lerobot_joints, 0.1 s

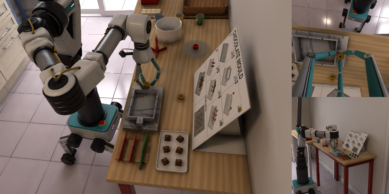R joints 98 50 -88 136 94 -92 12, 450 -134 59, 0 0 -100, 29 96 0, 33, tips 0 -23 200, 20 12 199, -20 12 199. Torso joints 276. Base. Camera 723 -892 847, -24 63 -74, 96 26 -8
{"j1.pos": 98.3, "j2.pos": 50.0, "j3.pos": -87.5, "j4.pos": 135.6, "j5.pos": 94.2, "j6.pos": -92.2, "j7.pos": 12.2, "grip.pos": 19, "thumb_x.pos": 0.0, "thumb_y.pos": -23.0, "thumb_z.pos": 199.9, "index_x.pos": 19.7, "index_y.pos": 11.6, "index_z.pos": 199.3, "middle_x.pos": -20.3, "middle_y.pos": 11.5, "middle_z.pos": 199.4, "t1.pos": 276.1, "forward.pos": 0.0, "left.pos": 0.0, "turn_left.pos": 0.0}

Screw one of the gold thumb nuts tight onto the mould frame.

{"j1.pos": 97.6, "j2.pos": 49.9, "j3.pos": -86.8, "j4.pos": 135.5, "j5.pos": 94.0, "j6.pos": -92.7, "j7.pos": -20.8, "grip.pos": 19, "thumb_x.pos": 0.0, "thumb_y.pos": -22.9, "thumb_z.pos": 199.9, "index_x.pos": 19.9, "index_y.pos": 11.6, "index_z.pos": 199.4, "middle_x.pos": -20.4, "middle_y.pos": 11.5, "middle_z.pos": 199.4, "t1.pos": 276.2, "forward.pos": 0.0, "left.pos": 0.0, "turn_left.pos": 0.0}
